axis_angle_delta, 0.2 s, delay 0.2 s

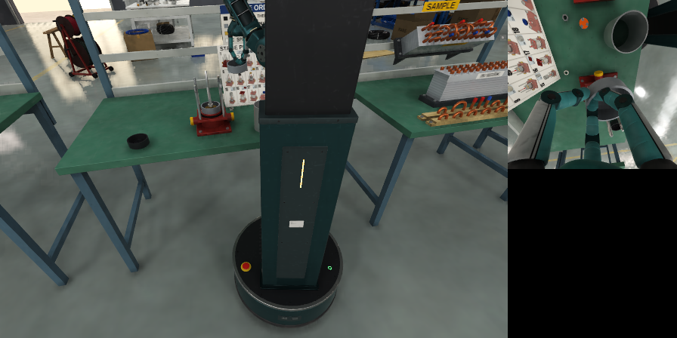R 377 203 1041, -7 4 -100, -92 39 8, 0, tips 0 -13 150, 5 3 152, -5 3 152. Base. Camera -720 102 1328, 79 5 -62, 3 -100 -3

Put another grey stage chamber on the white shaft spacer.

position: -2.8 10.8 3.0; rotation: 0.02 0.17 0.98 29.8; gripper: 1.3; thumb: 0.0 1.4 -0.8; index: -2.4 -1.4 -1.9; middle: 2.5 -1.4 -1.9
base: 0.0 0.0 0.0
